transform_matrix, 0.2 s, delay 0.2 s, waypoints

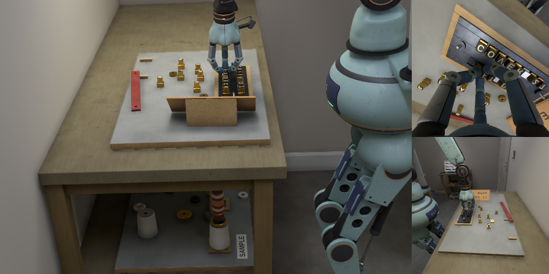R 393 -53 61, 1 -11 -99, -1 99 -11, 7, tips 0 -6 146, 13 7 147, -12 6 147. Base. Camera 390 1538 722, 4 -87 -49, -100 -2 -4
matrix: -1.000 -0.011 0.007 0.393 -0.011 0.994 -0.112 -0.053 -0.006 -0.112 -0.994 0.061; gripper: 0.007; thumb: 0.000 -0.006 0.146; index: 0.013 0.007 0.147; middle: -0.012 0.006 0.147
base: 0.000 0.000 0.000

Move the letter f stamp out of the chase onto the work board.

matrix: -1.000 -0.010 0.006 0.393 -0.011 0.994 -0.112 -0.053 -0.005 -0.112 -0.994 0.074; gripper: 0.000; thumb: 0.000 -0.003 0.144; index: 0.004 0.005 0.143; middle: -0.005 0.004 0.143
base: -0.001 0.000 0.000
